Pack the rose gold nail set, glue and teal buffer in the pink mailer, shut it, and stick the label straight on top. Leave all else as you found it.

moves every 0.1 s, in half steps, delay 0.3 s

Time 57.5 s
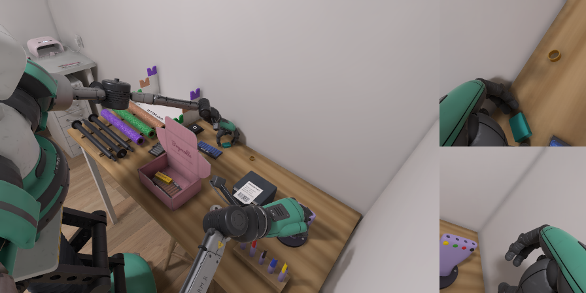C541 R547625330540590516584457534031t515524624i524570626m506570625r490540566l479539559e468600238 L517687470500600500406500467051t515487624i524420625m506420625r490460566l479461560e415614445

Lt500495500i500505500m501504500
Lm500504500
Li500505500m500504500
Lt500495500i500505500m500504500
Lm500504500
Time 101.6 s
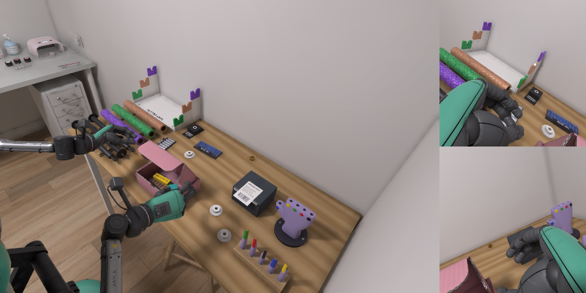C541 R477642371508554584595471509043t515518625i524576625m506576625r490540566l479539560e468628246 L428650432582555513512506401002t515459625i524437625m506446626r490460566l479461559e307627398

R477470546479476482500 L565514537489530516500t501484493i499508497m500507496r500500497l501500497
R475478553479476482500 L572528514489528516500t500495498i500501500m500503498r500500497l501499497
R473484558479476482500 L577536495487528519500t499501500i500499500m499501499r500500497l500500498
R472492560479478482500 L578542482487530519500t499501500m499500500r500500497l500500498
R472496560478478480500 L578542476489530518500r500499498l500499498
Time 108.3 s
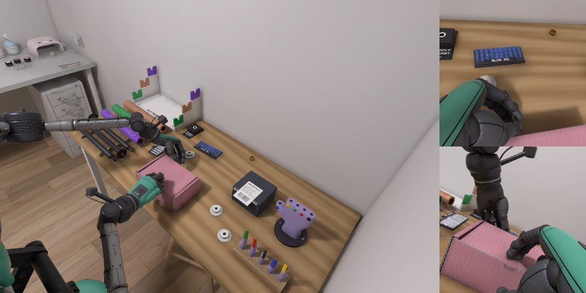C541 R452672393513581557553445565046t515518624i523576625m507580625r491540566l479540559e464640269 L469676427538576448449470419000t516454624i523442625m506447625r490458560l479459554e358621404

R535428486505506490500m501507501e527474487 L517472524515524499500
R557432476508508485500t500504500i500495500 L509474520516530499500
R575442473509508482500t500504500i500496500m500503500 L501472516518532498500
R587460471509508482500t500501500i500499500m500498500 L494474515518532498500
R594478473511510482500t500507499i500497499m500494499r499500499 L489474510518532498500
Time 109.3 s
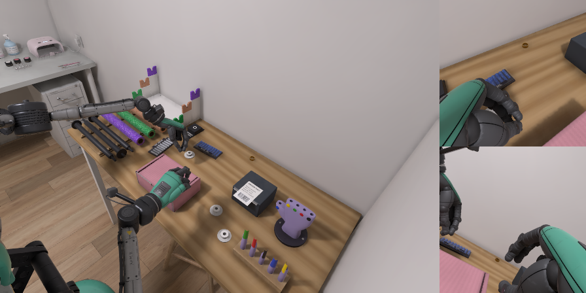C541 R486653381539567563545427551031t515525624i523568625m507574625r490540566l479540559e474627256 L467664435515589456415490449000t516454624i523442625m506447625r490458560l479459554e365613405

R598524471509510484500t500499500i500501500m500497500e499498490 L467490490519532500500
R596526472509510484500t500499500i500501500e497502499 L466492488516532499500
R597526474509510482500e497504505 L468494487516534499500
R577520478508508485500 L468492487516534499500
R540510489 L468494487516532499500e470496512
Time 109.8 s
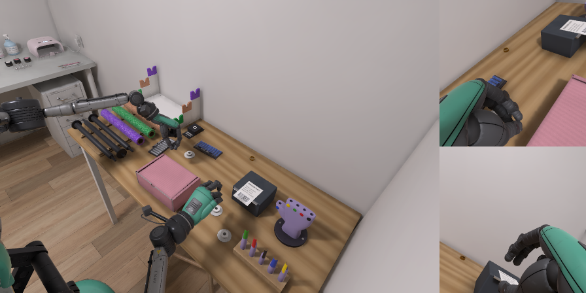C541 R510658375552556565538417542029t515525624i523569625m507570626r490540566l478539560e474625253 L460662433506594467404496472000t516454624i523442625m506447625r490458560l479459554e357614408

L466496486516532499500
L466496486518532498500
L465494484518532498500
L467496484516532499500
L475496487513528500500
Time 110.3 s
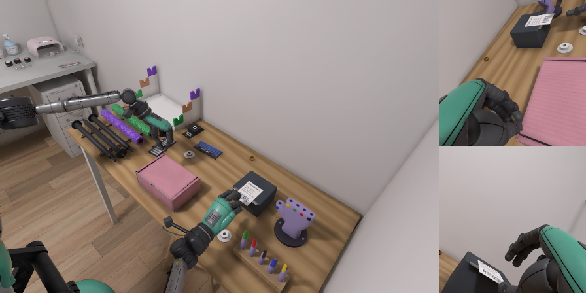C541 R520660372557550565534414537029t515525624i523569625m506569626r490540566l478539560e473626254 L451661430500598482400500501000t516454624i523442625m506447625r490458560l479459554e349613411

L485498494506516500500
hold
hold
hold
hold
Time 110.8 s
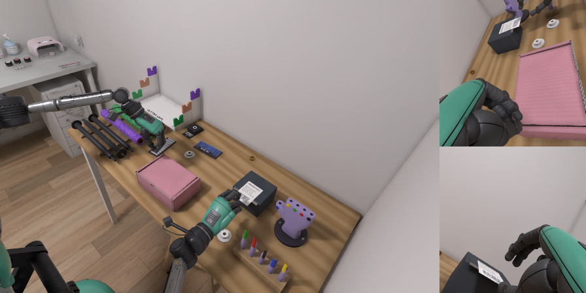C541 R520660372558550564534414537029t515525624i523569625m506569626r490540566l478539560e473626254 L446660428498600491402500520000t516454624i523442625m506447625r490458560l479459554e345614412

hold
R497498499
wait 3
R515516512
R528532526500502500500
R530532532
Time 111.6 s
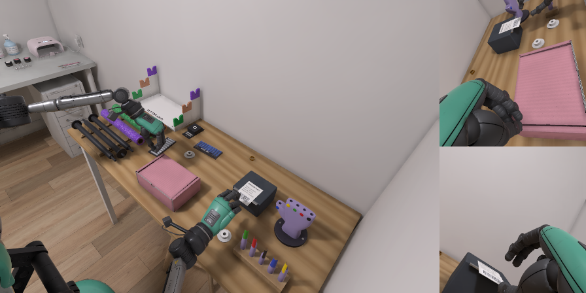C541 R520660372558550564534414537029t515525624i523569625m506569626r490540566l478539560e473626254 L446660428498600491402500520000t516454624i523442625m506447625r490458560l479459554e345614412

R527522531500502500500 L500500500
R526514527
R523508524
R513504515
hold
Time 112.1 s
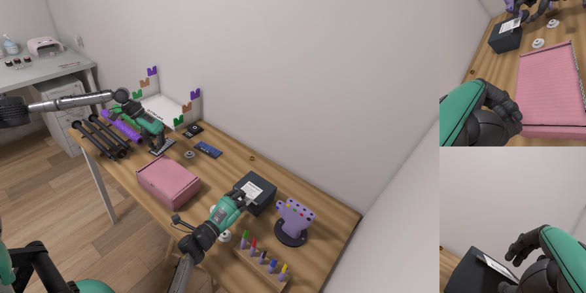C541 R527667379558550564534413537029t515525624i523569625m506569626r490540566l478539560e472631264 L446660428498600491402500520000t516454624i523442625m506447625r490458560l479459554e345614412

R500500500
Rt500502500i500498500m500497500
Rt500504500i500495500m500494500
Rt500504500
Rt500504500i500495500m500494500
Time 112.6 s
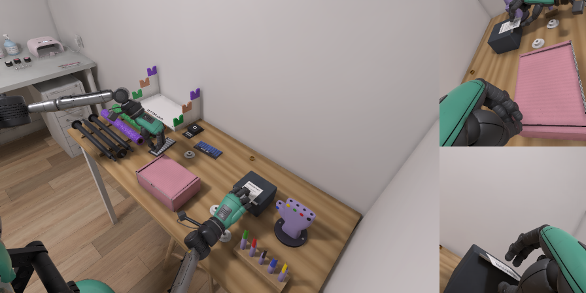C541 R529667381558550564534413537029t515525624i523569625m506568626r490540566l478539560e472631266 L446660428498600491402500520000t516454624i523442625m506447625r490458560l479459554e345614412

Rt500504500i500495500m500494500
Rt500504500i500495500m500494500
Rt500504500i500495500m500494500
Rt500504500i500495500m500494500
Rt500504500i500495500m500494500
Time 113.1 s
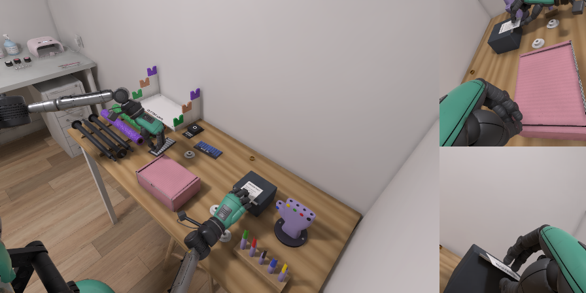C541 R529667381558550564534413537013t515531624i524561625m506558626r490540566l478539560e472631266 L446660428498600491402500520000t516454624i523442625m506447625r490458560l479459554e345614412

Rt500504500i500495500m500498499
Rt500504500i500494500
Rt500505500
Rt500502499i500498499
Rt500506498i499497498m499497499r500500499l501501499
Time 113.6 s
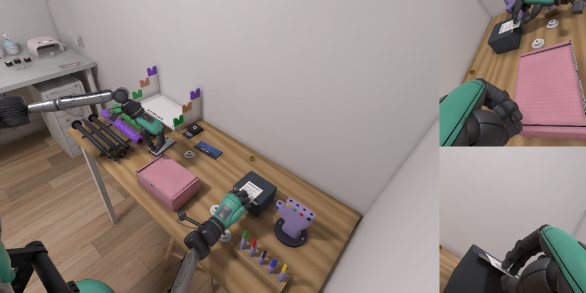C541 R529667381559550564534413537004t515535625i524554626m507554626r490540566l478539560e472631266 L446660428498600491402500520000t516454624i523442625m506447625r490458560l479459554e345614412

Rt500510496i498495497m499495498r500500497l501501497
Rt501512496i498493497m499494497
Rr500500497l501500497
Rt501508497m500493497r500500497l500500498
Rr500500497l500500498
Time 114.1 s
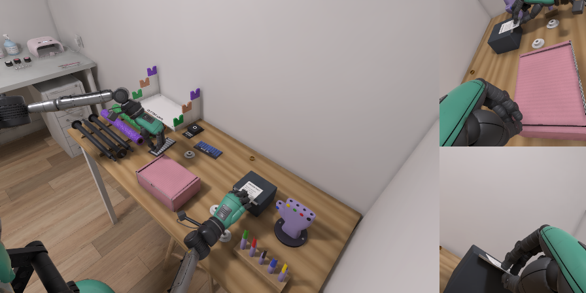C541 R529667381559550564534413536000t515539623i523553625m506554625r490540564l479540558e472631266 L446660428498600491402500520000t516454624i523442625m506447625r490458560l479459554e345614412

Rr500500497l500500498
Rr500500497l500501498
Rl500501498
R496494495r500501497l500501498
R493486492
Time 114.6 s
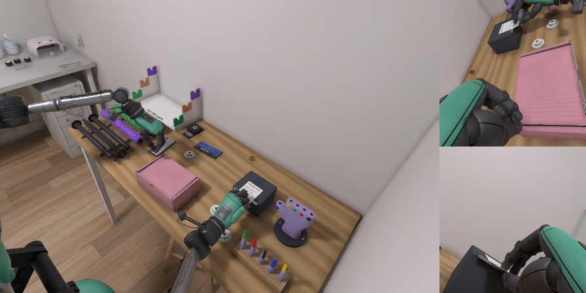C541 R529667381559550564534413536000t515539623i524552625m507553625r491540560l479540554e472631266 L446660428498600491402500520000t516454624i523442625m506447625r490458560l479459554e345614412

R487478487
R486472484m499496498r499501499l500501499
R487468485
R487468485
R486462484501500497500r500502499l500500499
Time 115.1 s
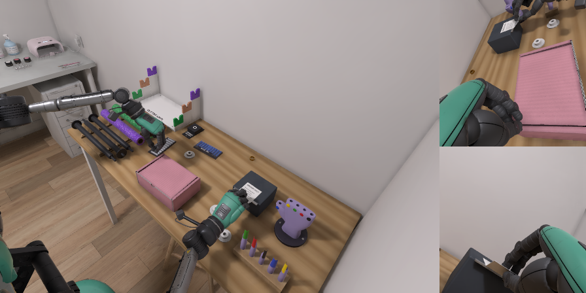C541 R527663379559550564534414537000t515540623i523551625m506551625r490541557l478541552e473630262 L446660428498600491402500520000t516454624i523442625m506447625r490458560l479459554e345614412

R482456483503500497500e509478472
R468454487503500497500
R454454494505498496500
R432464512
R413474529504498499500
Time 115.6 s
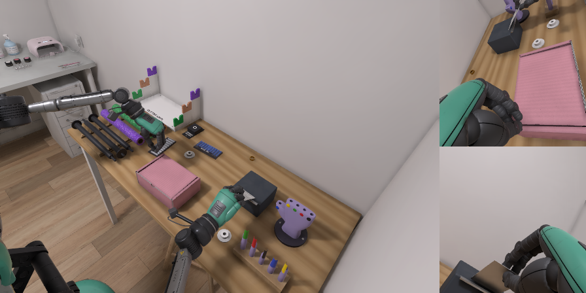C541 R522653375559548564533412536000t515540623i523551625m506551625r490543556l478542551e474625255 L446660428498600491402500520000t516454624i523442625m506447625r490458560l479459554e345614412

R404484541502498499500
R403490543501496497500e484530533
R405492545e482532540
R405492545504496499500e477534544
R405498545504496499500e471538546
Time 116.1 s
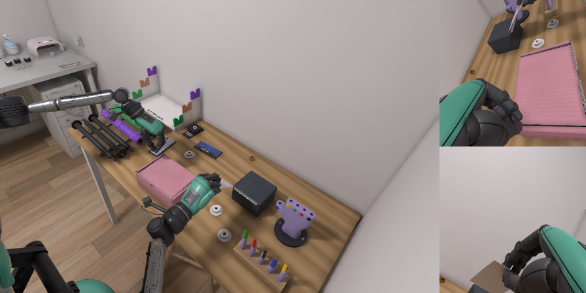C541 R500647382559546566531411535000t515540623i523551625m506551625r490543556l478542551e471630258 L446660428498600491402500520000t516454624i523442625m506447625r490458560l479459554e345613412

R403502545e466538549
R403510545501496497500
R405514545
R407522542502496499500
R412522538502498499500
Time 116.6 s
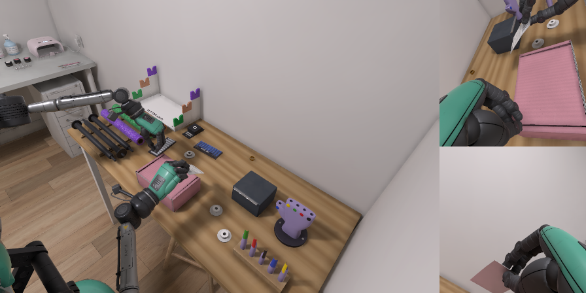C541 R473647396558544569528410534000t515540623i523551625m506551625r490543556l478542551e463640270 L446660428498600491402500520000t516454624i523442625m506447625r490458560l479459554e345613412

R444514523
hold
R500500500500498500500
hold
hold
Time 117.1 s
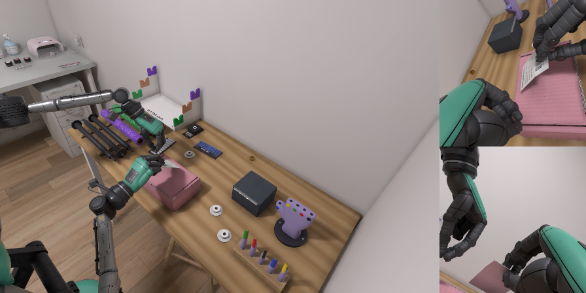C541 R458651402557543570527410533000t515540623i523551625m506551625r490543556l478542551e453646280 L446660428498600491402500520000t516454624i523442625m506447625r490458560l479459554e345613412

R508516506500502500500e503498509
R515530512500504500500
R511532509500504500500
R502526499
R495520491t500507498i499495498
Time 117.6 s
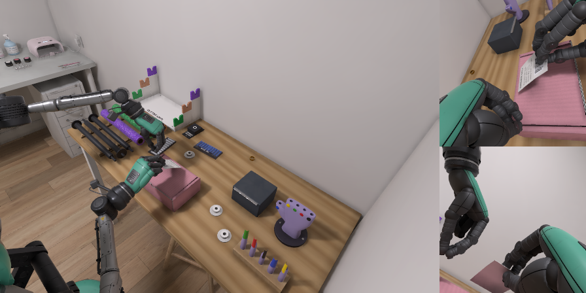C541 R460654403558543570527410533000t515540623i523551625m506551625r490543556l478542551e454646281 L446660428498600491402500520000t516454624i523442625m506447625r490458560l479459554e345614412

R489514487
R489512485
R489512485
hold
R497504497
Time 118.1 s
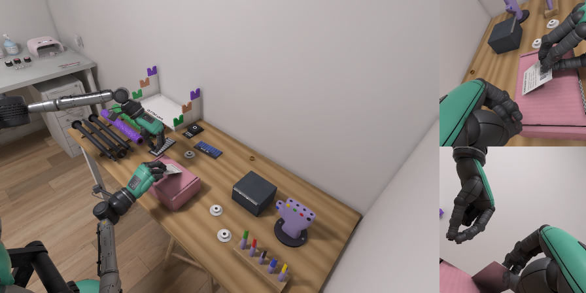C541 R458660401558543569528410532000t515540623i524551625m506551625r490543556l478542551e452647280 L446660428498600491402500520000t516454624i523442625m506447625r490458560l479459554e345613412

hold
hold
Rt500505499i499496499 L523498480
Rt500502500i500499500m500499500 L545498459
Rt500499500i500501500m500501500 L557498449
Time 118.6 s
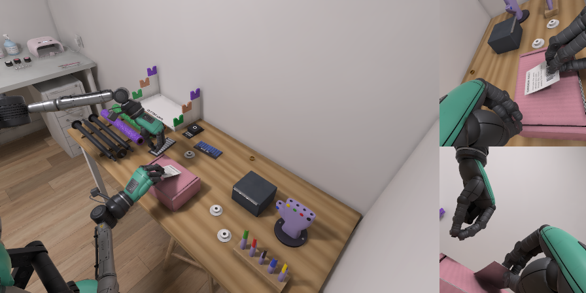C541 R458661400558543569528410532000t515540623i524551625m506551625r490543556l478542551e452647280 L446660428498600491402500520000t516454624i523442625m506447625r490458560l479459554e345613412

Ri500502500m500502500 L556498452
Rt500498500i500502500m500502500 L554498452
Rt500497500i500503500m500503500 L552502453
Rt500493500i500508500m500507500r500499501l500499501 L542516461
Rt500486500i500512500m500512500r500499502 L528530471e521504489
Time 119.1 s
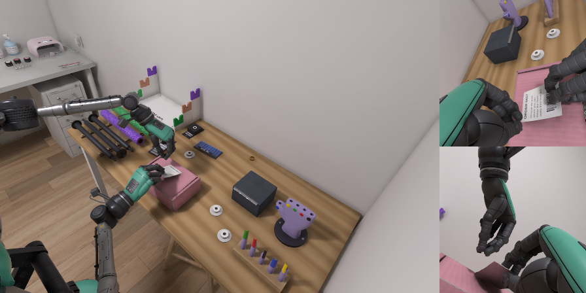C541 R458661400558543569528410532000t515538624i524553625m506553625r490543556l478542551e452647280 L459660417498600491402500520000t516454624i523442625m506447625r490458560l479459554e355614409

Rt500485500i500511500m500511500r500498506l500499504 L511534484
Rt501487500r500499504 L503528495
Rr500497504l501499506 L497526499
Rr500499505 L497522499
Rl501499504 L499512498
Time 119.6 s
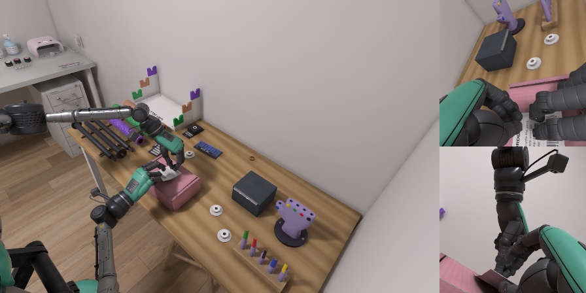C541 R458661400558543569528410533031t515521624i524566625m506566625r490541561l478540554e452647280 L465667410498600491402500520000t516454624i523442625m506447625r490458560l479459554e361616406

Rt500501501r500501503
Rt500502501
Rt499503501r500500501
Rt499504500
Rt499504500
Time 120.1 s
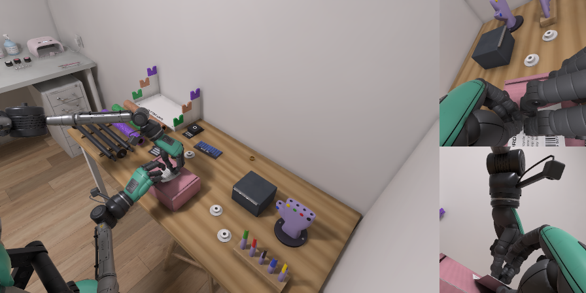C541 R458661400558543569528410532032t516520624i524566625m506567625r490540566l479539559e452647280 L465669410499600491402500520000t516454624i523442625m506448625r490458560l479459554e361617405

L500504500
Rt500503500 L500506500
R499500498
R497500497t499501500
R496500495
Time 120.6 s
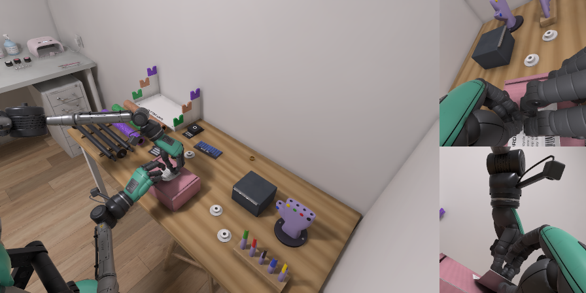C541 R458661400558543569528410532027t515524625i524566625m506567625r490540566l479539559e452647280 L465669410499600491402500520000t516454624i523442625m506448624r490458560l479459554e361617405

R496498495
R494498494
R493498492t499501499
R493498492
R493496492
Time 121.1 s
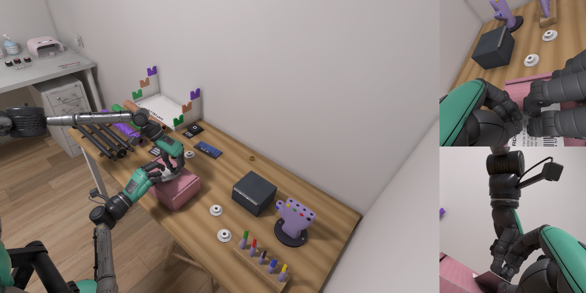C541 R457661399558543569528410532027t515524625i524566625m506567625r490540566l479539559e452648279 L465669410499600491402500520000t517454624i523442625m506449624r490458560l479459554e361617405

R494496494
R494498494
R494500494 L498504501t499495498i500502500m500501500
Rt500502500 Lt500487495i499505499m500504498
Rt500501500 Lt501481491i499508497m500507496r500500498l500500499
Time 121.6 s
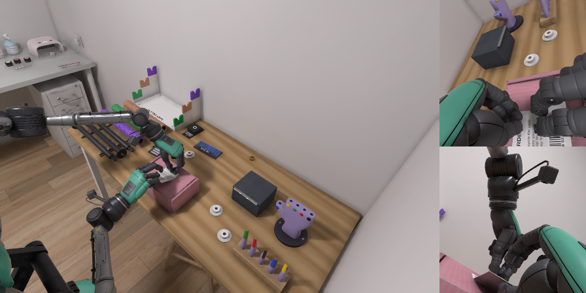C541 R456661398558543569528410532027t514524624i524566625m506567625r490540566l479539559e452648278 L465669410499600491402500520000t517454624i523442625m506449624r490458560l479459554e361617405

Lr500500497l500499498
Rt501499500 Lt500484492
Lt500485493m499507497r499499498l500499498
R500498500 Lr499499498
Ll500500499
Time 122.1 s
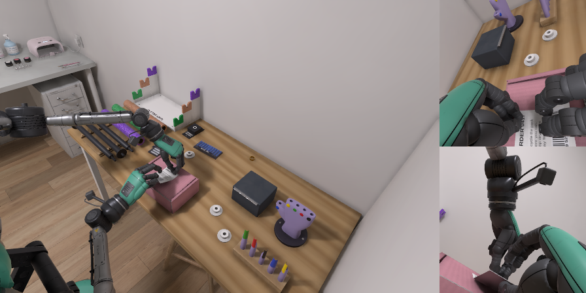C541 R455661397558543569528410533026t515525624i524566625m506567625r490540566l479539559e451648277 L465669410499600491402500520000t517450622i524442624m507450623r490458558l478459552e361617405

Lt500487494m499506498r500499498l500500499
Lt499496498i499502500m499501500r500499498l500499498
R497500499 L498504501t498503500i500499500m499498501
R496500495 L498506501i500499500r500500501l501501501
R494500494 Lm500498501r500501503l501502503
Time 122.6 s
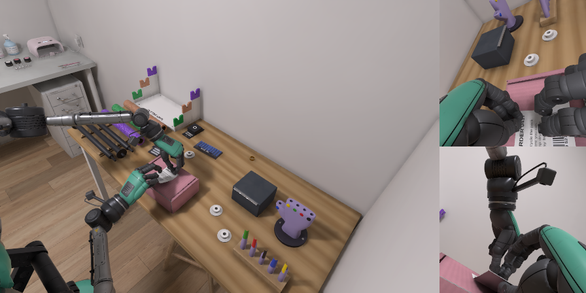C541 R455661397558543569528410532027t515524624i524566625m506567625r490540566l479539559e451648277 L465669410499600491402500520000t517452623i523442625m506450624r490457555l478458550e361617405

R496500493t500501500 Lr500501504l501502504
R496500495t500502500 Lr500501503
R496500495
R496500495 Lr500500501
R496500495 Lr500500501l501500501
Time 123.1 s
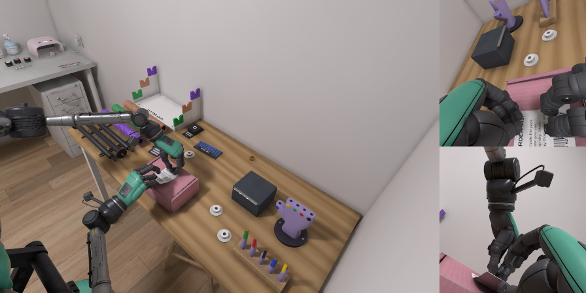C541 R454661396558543569528410532026t515525624i524566625m506567625r490540566l479539559e451648276 L465669410499600491402501520000t517454623i524442624m506450623r490458559l478460554e361617405

hold
hold
hold
hold
hold
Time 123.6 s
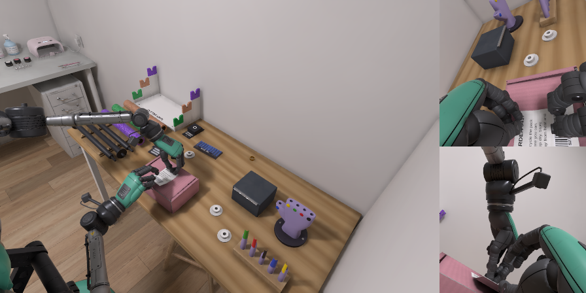C541 R453661395558543569528410532025t515526624i524566625m506567625r490540566l479539559e451648275 L465669410499600491402501520000t517454623i524442624m506450623r490458560l479460555e361617405

R501500502
hold
hold
hold
R489492479t500498500i500503500m500502500
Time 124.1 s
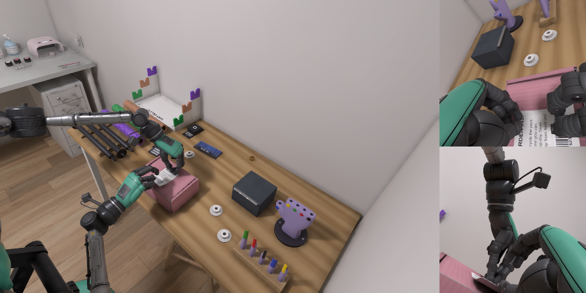C541 R453661395558543569528410532025t515526624i524566625m506567625r490540566l479539559e451648275 L465669410499600491402501520000t517454623i524442624m506450623r490458560l479460555e361617405

R483482455499500503500t500493500i500508500m500508500 L498504501
R506474435494498506500t500487500i500513500m500513500e528480440 L497490499t499500500i500500501
R542468429490498508500e549462427 L493476492
R568468431488498508500e558448421 L482472477i500501500
R579472440489498510500e556440428 L471486465
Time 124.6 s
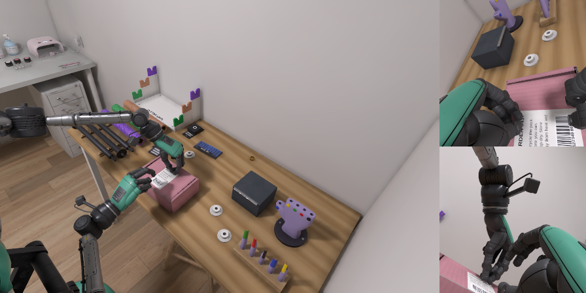C541 R453657385556546568530411536044t515517624i524576625m506577625r490540566l479539559e453647268 L465668410498600491402500520000t517454623i524441625m506449624r490458560l479460555e361617405

R587478456489498510500e554436440 L478504472
R595482470488498508500e550434454 L489516487
R601486481488498508500e546434461 L499524496t498500500
R597486486490498508500 L502524499
R560490490
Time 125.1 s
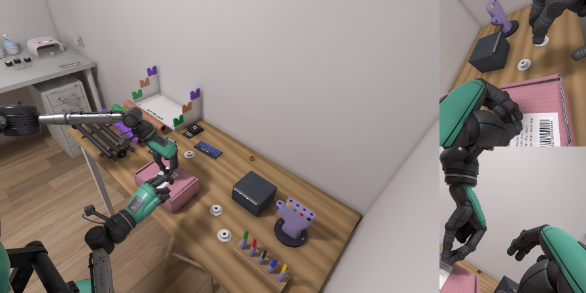C541 R472651372551557564536418545052t515513624i524580625m506580625r490540566l479539559e468631251 L460667404499600492402500520000t517454623i524442625m506449624r490458560l479460555e355618407

R521496495 L498504501
R502500499500500500500 L496490499
L492478494
L483476480
L474488467
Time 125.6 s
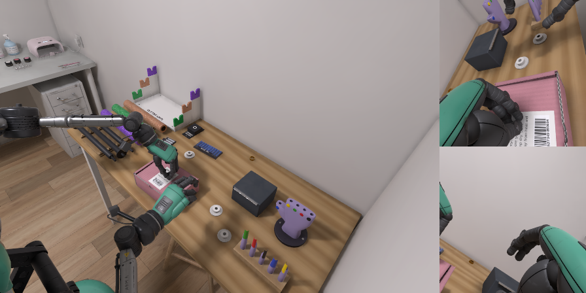C541 R485649370548562562538421549052t515513624i524580625m506580625r490540566l479539559e473623247 L460668403498600491402500520000t517454623i524442625m506449624r490458560l479460555e355618406

L478504472
L488516483
L494522496
L497522499
L500514500
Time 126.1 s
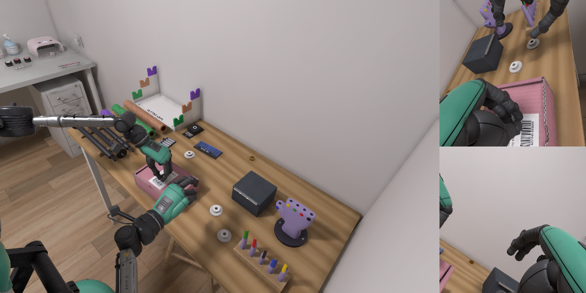C541 R485649370548562562538421549052t515513624i524580625m506580625r490540566l479539559e473623247 L456668398498600491402500520000t517454623i524442625m506449624r490458560l479460555e350619407

Lm500499501
Lt498499500
hold
hold
L498486501
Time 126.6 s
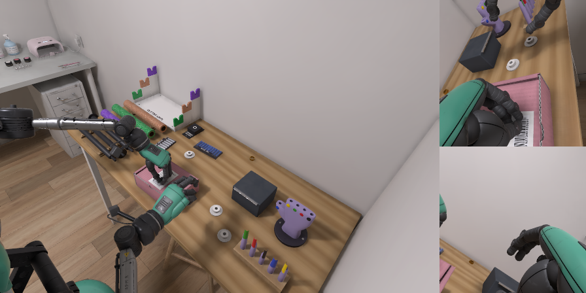C541 R485649370548562562538421549052t515513624i524580625m506580625r490540566l479539559e473623247 L456670398499600491402501520000t517454623i524442625m505450623r490458560l479460555e349620407

L497464503500500500500t498500500
L487446513501494497500t498507501i500495500m501493501r500501501l500500501
L472442522503488495500t498521502i501487501m501484501r500502503l501501502
L455446541504482492500t498529502i500482501m500480501r500501505l500501504
L440454554505478490500t500523500i500486500m500480500l500501504
L434464560505476490500r500500502l500500502e414478514
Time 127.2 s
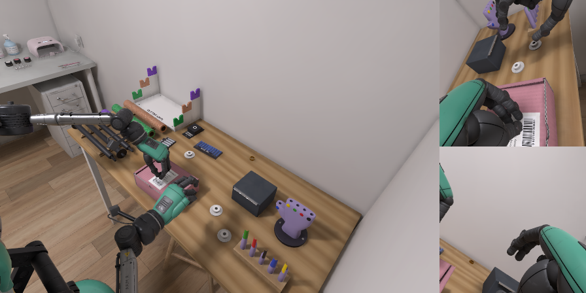C541 R486650370548562562538421549052t515513624i524580625m506580625r490540566l479539559e473623247 L453661400501600492401502516006t515461624i524436625m506442625r490459562l479460556e345617410

L432468561505476490500t500505499r500500501l500500501e415474510
L434470560505476490500
L432472561505474490500
L430476562505474490500
L434478556503478491500
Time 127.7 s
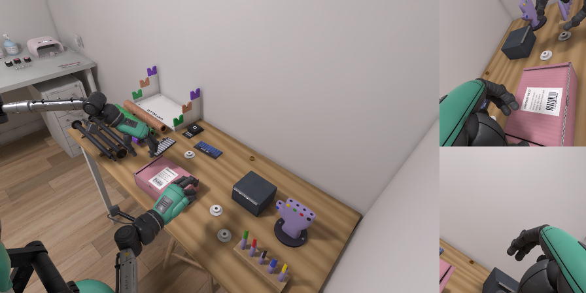C541 R486650370548562562538421549052t515513624i524580625m506580625r490540566l479539559e473623247 L435650417512599499401512492046t515484624i524423625m506422625r490460566l479461559e323612412

L459486535503486495500
L485494513
hold
hold
hold
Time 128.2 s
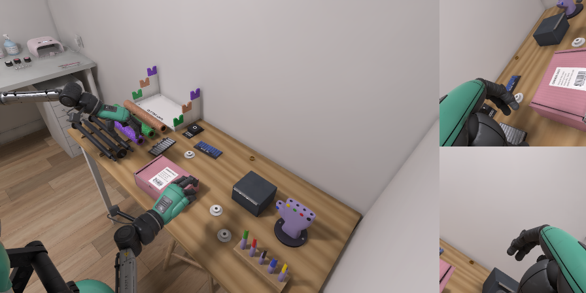C541 R485649370548562562538421549052t515513624i524580625m506580625r490540566l479539559e473623247 L424646427518598504404518479047t515484624i524422625m506422625r490460566l479461559e309607410

hold
hold
hold
hold
hold
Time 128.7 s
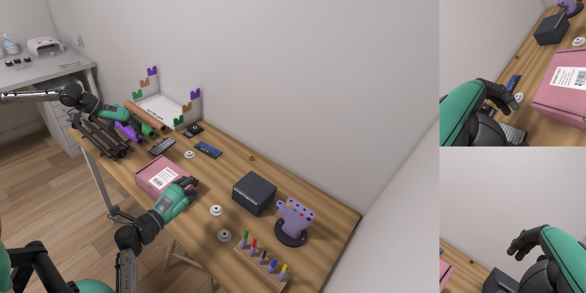C541 R485649370548562562538421549052t515513624i524580625m506580625r490540566l479539559e473623247 L424646427517598504404518479047t515484624i524422625m506422625r490460566l479461559e309607410

hold
hold
hold
hold
hold
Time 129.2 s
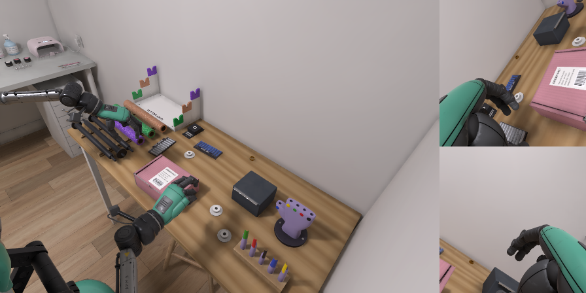C541 R485649370548562562538421549052t515513624i524580625m506580625r490540566l479539559e473623247 L424646427517598504404518479047t515484624i524422625m506422625r490460566l479461559e309607411

hold
hold
hold
hold
hold
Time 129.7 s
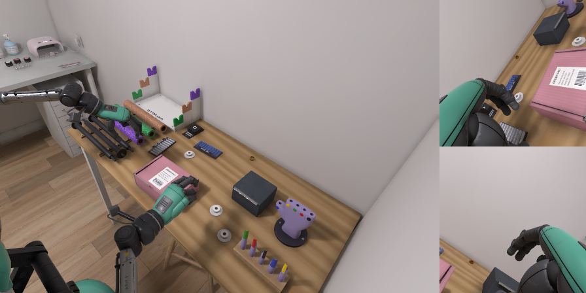C541 R485649370548562562538421549052t515513624i524580625m506580625r490540566l479539559e473623247 L424646427517598504404518479047t515484624i524422625m506422625r490460566l479461559e309607411

done
